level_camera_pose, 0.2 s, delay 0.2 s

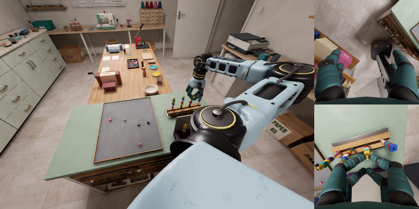R 221 462 514, 0 100 -4, 100 0 -2, 8, tips 19 -10 130, 19 15 131, -19 5 131, -19 -8 131. L -471 260 -136, 0 100 0, 58 0 81, 112, tips 19 66 131, 19 -66 131, -19 -66 131, -19 66 131. Base. Head -54 46. Camera 619, 0 72 70, 100 0 0
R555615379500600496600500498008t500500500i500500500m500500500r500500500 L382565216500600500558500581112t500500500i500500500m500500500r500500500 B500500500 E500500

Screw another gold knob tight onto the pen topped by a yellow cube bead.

R552616381497600498554500416000t500504499i500491497m500493497r500507497
